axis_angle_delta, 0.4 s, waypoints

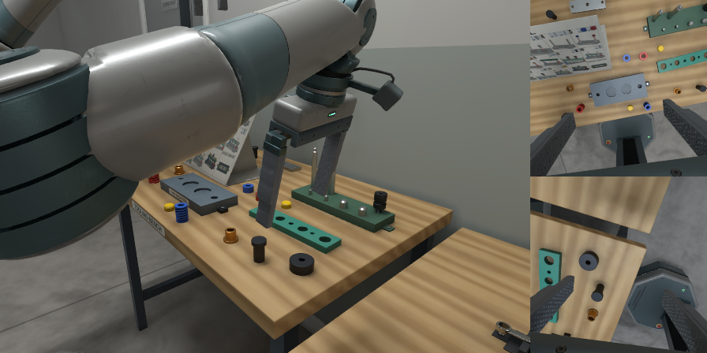R 479 -536 191, 0 25 -97, -98 -19 -5, 128. L 624 -7 529, 0 0 -100, 0 -100 0, 128. Base. Camera 160 -897 399, 55 77 -33, 81 -59 0

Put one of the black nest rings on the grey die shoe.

right position: 7.7 6.1 0.2; rotation: -0.87 0.05 -0.49 15.9
left position: 0.0 0.0 0.0
base: 0.0 0.0 0.0
